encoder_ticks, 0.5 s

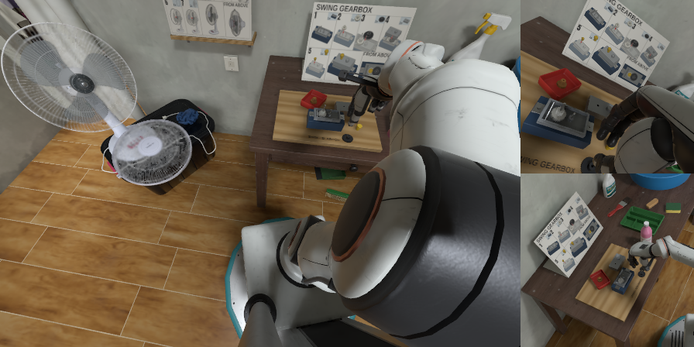R joints 37 -17 127 -2 38 -19, 455 -255 839, 3 0 -100, 84 -54 2, 20, tips 21 46 176, 34 88 178, 9 88 177, -14 57 93, -30 56 84. Torso joints 257. Camera 7 145 1307, 50 -8 -86, -15 -99 0
2474,1850,3491,2021,2477,1828,20,21,46,176,34,88,178,9,88,177,-14,57,93,-30,56,84,257

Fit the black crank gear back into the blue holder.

2481,1866,3532,1959,2423,1938,21,21,47,176,34,87,178,9,88,178,-14,57,93,-30,56,85,257
